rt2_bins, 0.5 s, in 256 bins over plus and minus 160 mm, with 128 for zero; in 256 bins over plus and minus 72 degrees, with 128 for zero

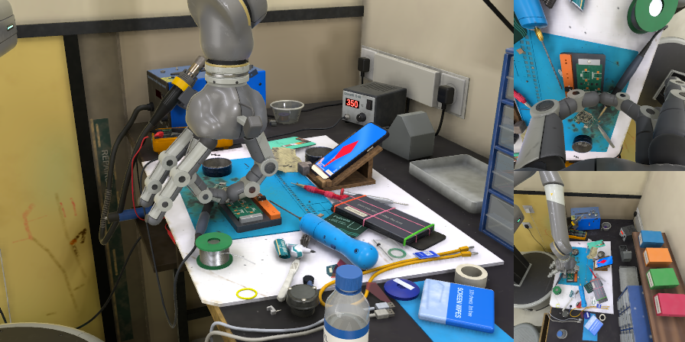R 469 -62 26, -4 -1 -100, -98 -22 4, 0, tips 0 -12 157, 30 114 166, 0 10 160, -30 113 165. Base. Camera 402 -833 381, 13 92 -37, 99 -15 -1

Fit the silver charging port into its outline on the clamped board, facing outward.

0 129 127 126 127 132 128 255 128 128 128 128 128 128 128 128 128 128 128 128 128 128 128
